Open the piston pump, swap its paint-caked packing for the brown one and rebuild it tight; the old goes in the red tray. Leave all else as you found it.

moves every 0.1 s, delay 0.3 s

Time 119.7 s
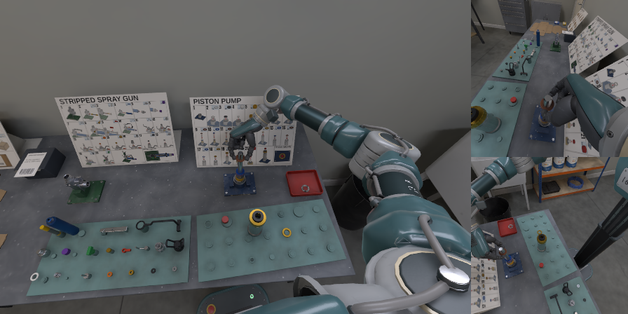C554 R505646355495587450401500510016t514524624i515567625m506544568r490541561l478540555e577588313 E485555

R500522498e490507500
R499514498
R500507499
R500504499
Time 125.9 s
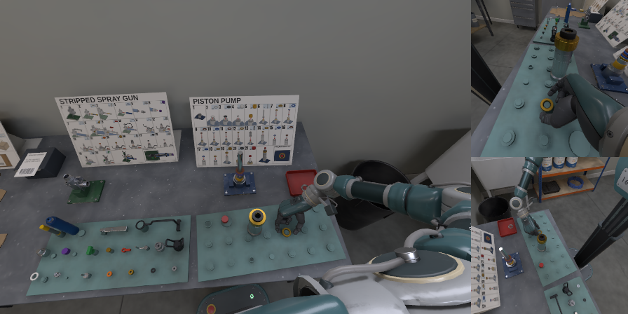C554 R546684306495586450400500510026t515518624i515575626m506543574r490540566l478539559e608587283 E485555

R500500499
hold
R499500499
hold
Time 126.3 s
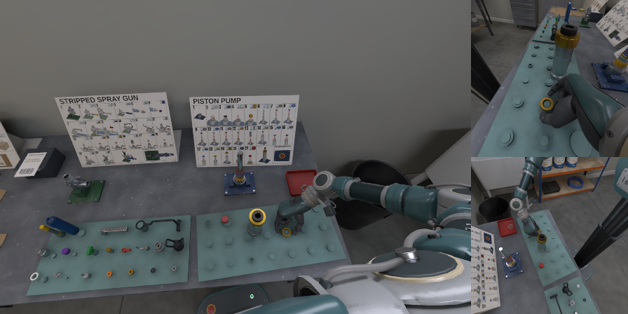C554 R546685306495586450400500510026t515518624i515575626m506543574r490540566l478539559e608587283 E485555

hold
Rt500502500i500495499
Rt500508500i500493499
Rt500510500i500494500
Rt500504500i500496500
Rt500498500i500496500
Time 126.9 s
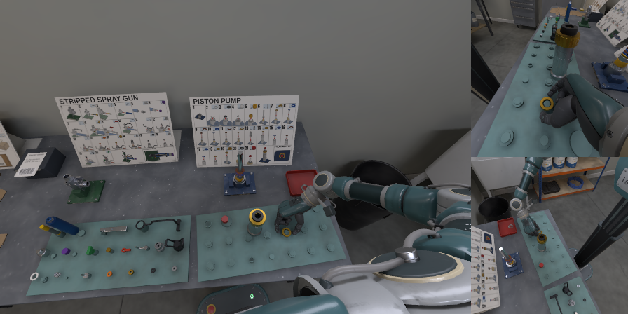C554 R546685306495586450401500510019t515523624i515570625m506543574r490540566l478539559e608588283 E485555

Rt500502499m500500499r500500499
Rt501504499m500500497r500500497l500500498
Rt501507499
Ri500497499m500500497r500500497l501500497
R499497499t500505500i500496499m500500497r500501498l501501498
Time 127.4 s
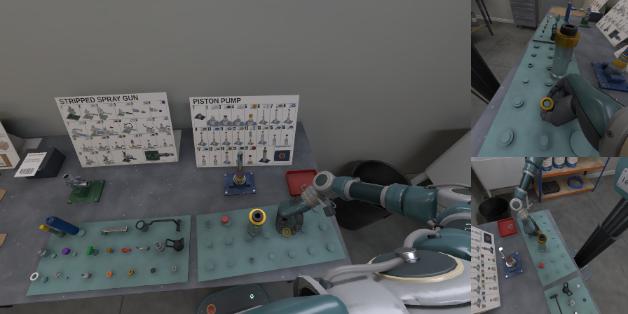C554 R546685306495586450401500510017t515524624i515568626m506543573r490540565l478539559e608588283 E485555

R499493499r500501498
R499489499l500501499
R500484499
R499473499
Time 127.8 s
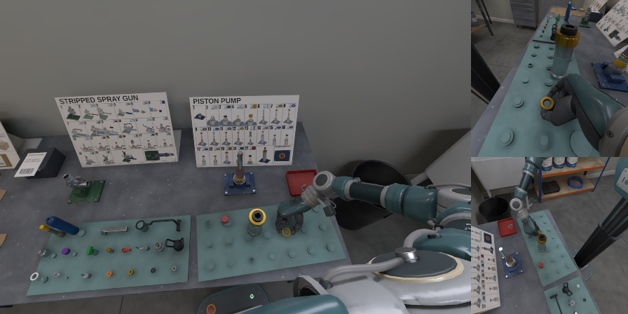C554 R546683306495586450401500510016t515525624i515569625m506544569r490541562l479540556e608587283 E485555

R497462501
R493454507
R489450513e508475503
R484450517
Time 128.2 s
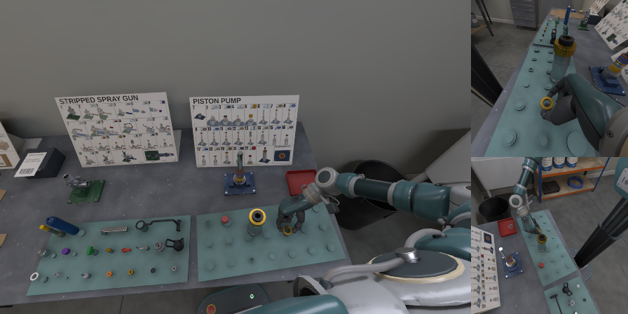C554 R546673306495587450400500510016t515525625i515569625m506544569r490541561l478540555e612580282 E485555

R481452520
R480453521
R480453522500501500500
R478455524
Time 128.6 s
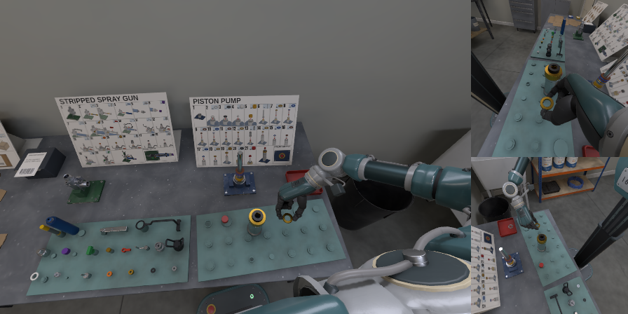C554 R541654312495587450400500510016t515525625i515569625m506544569r490541561l478540555e614572284 E485555

R476459527
R472467533
R468476537e474511532
R466486539
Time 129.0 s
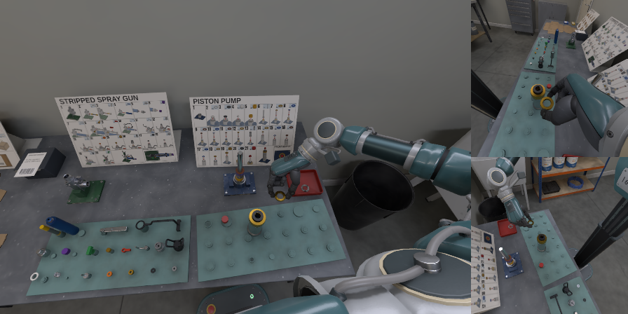C554 R531632324495587451401500510016t515525625i515569625m506544569r490541561l478540555e611571290 E485555

R465494540
R465499540
R468501537
R474503529
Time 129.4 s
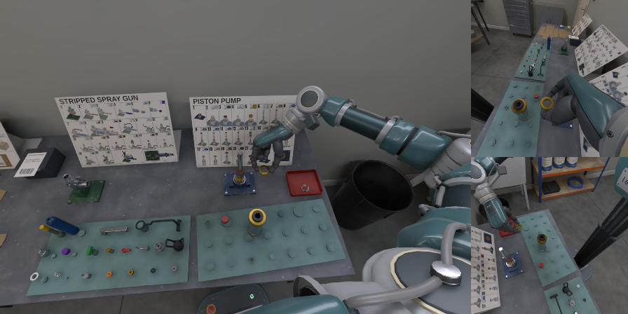C554 R519625338495587450401501510016t515525625i515569625m506544569r490541561l478540555e598577304 E485555

R482505519
R491508509
R497508503
R499506500
